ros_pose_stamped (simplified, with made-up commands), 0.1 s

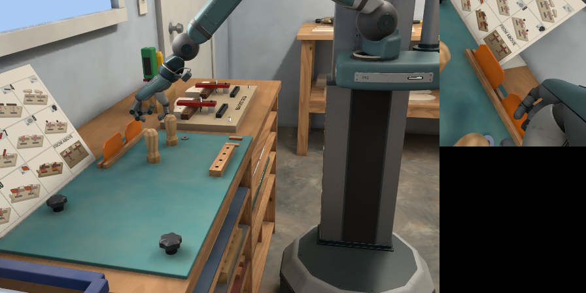R 324 -641 871, 0 0 -100, 38 -93 0, 20, tips 17 22 106, 17 71 108, 6 43 74. Base. Camera 1412 -163 1284, -89 -23 -39, -23 97 -3
pose: {position: {x: 0.3244, y: -0.6415, z: 0.8713}, orientation: {x: -0.981, y: -0.192, z: -0.001, w: 0.002}}
gripper: {position: 0.0198}
thumb: {thumb_x: 0.0165, thumb_y: 0.0224, thumb_z: 0.1063}
index: {index_x: 0.0167, index_y: 0.0710, index_z: 0.1077}
middle: {middle_x: 0.0062, middle_y: 0.0434, middle_z: 0.0744}
base: {forward: 0.0000, left: 0.0000, turn_left: 0.000}

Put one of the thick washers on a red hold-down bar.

pose: {position: {x: 0.3284, y: -0.6393, z: 0.8716}, orientation: {x: -0.981, y: -0.193, z: -0.002, w: 0.002}}
gripper: {position: 0.0195}
thumb: {thumb_x: 0.0166, thumb_y: 0.0227, thumb_z: 0.1064}
index: {index_x: 0.0165, index_y: 0.0711, index_z: 0.1078}
middle: {middle_x: 0.0063, middle_y: 0.0434, middle_z: 0.0738}
